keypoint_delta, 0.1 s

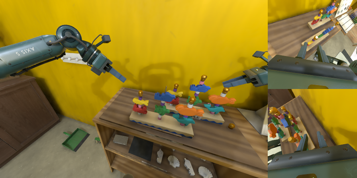R 476 216 405, -61 67 42, 61 6 79, 32. L -53 157 351, 70 70 13, 37 -20 -90, 34. Base. Camera 410, 0 52 86, 100 0 0

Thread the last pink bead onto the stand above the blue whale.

R491533522532526514544521504 L443517508529455487548450494
